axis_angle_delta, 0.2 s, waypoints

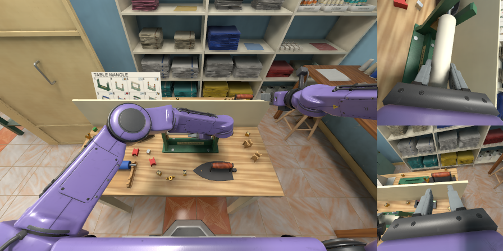R 606 -349 325, 81 9 -57, 12 -99 0, 38. L 554 -15 149, 44 55 -71, 85 0 53, 43. Base. Head 0 50. Camera 128 -1 704, 64 0 -77, 0 -100 0

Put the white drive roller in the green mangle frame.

right position: -0.1 0.0 0.1
left position: 0.0 0.0 -0.4; rotation: 0.24 -0.97 -0.06 0.2; gripper: 3.3
base: 0.0 0.0 0.0
